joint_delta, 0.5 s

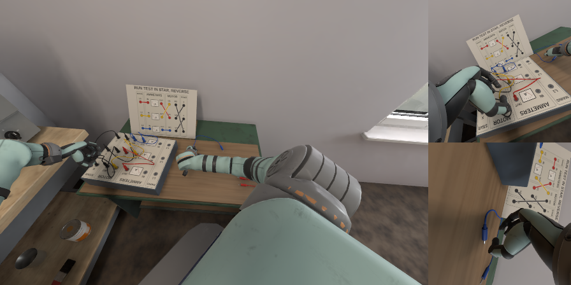R joints 20 33 -35 86 10 -99 66, 465 -375 44, -13 -70 -70, 99 -17 -1, 11, tips 14 23 91, 15 56 91, 6 37 62. L joints 64 23 -40 61 98 -75 17, 583 3 239, -26 -27 -93, -72 69 0, 11, tips 14 -22 90, 14 -57 92, 6 -36 62. Torso joints 296. Base. Head -46 46. Camera 86 -60 698, 42 -50 -75, -72 -69 5

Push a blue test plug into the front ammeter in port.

R518440521388474496565501t500500500i500501500m500500500 L500500500499500500500499t500500500i500500500m500500500 B500500500 E500500
